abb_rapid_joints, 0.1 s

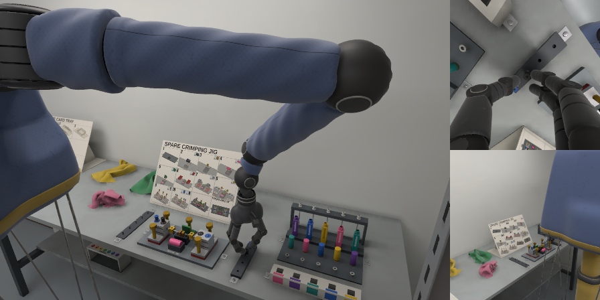R joints 81 71 -124 115 -51 -20 -2, 487 -493 849, 1 -1 -100, -64 77 -1, 19, tips 0 -21 177, 15 20 178, -15 19 178. Torso joints 916. Base. Camera -276 -783 1543, 83 40 -38, 42 -91 -3
MoveAbsJ [81.2,71.4,-124.2,115.4,-51.2,-20.4,-2.0], vmax, fine, tool0;
g_MoveTo 18.6;
Set_thumb [0.0,-21.3,176.6];
Set_index [15.2,20.2,178.5];
Set_middle [-15.2,19.4,178.0];
Set_torso [916.2];
Set_base [0.0,0.0,0.0];

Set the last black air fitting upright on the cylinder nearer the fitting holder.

MoveAbsJ [80.5,71.1,-124.3,114.9,-50.6,-20.5,-2.2], vmax, fine, tool0;
g_MoveTo 18.7;
Set_thumb [0.0,-21.2,177.1];
Set_index [15.2,20.0,178.6];
Set_middle [-15.2,19.2,178.0];
